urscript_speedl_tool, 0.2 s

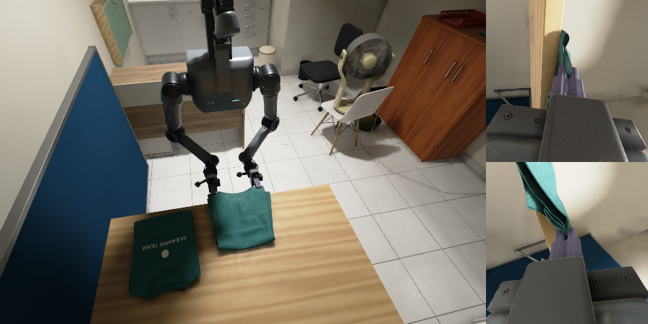R -150 1053 711, 18 -30 -93, -6 -95 30, 5. L 96 1054 754, 19 -31 -93, -6 -95 30, 5. Base. Camera 1838, 1 75 67, 100 -1 0

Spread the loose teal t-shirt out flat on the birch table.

speedl(in_tool([-0.005, 0.044, 0.028, 0.24, 0.00, -0.01]), a=5) # right
rq_move(255) # right
speedl(in_tool([0.006, 0.046, 0.024, 0.25, 0.00, -0.01]), a=5) # left
rq_move(255) # left
set_base([0.000, 0.000, 0.00])
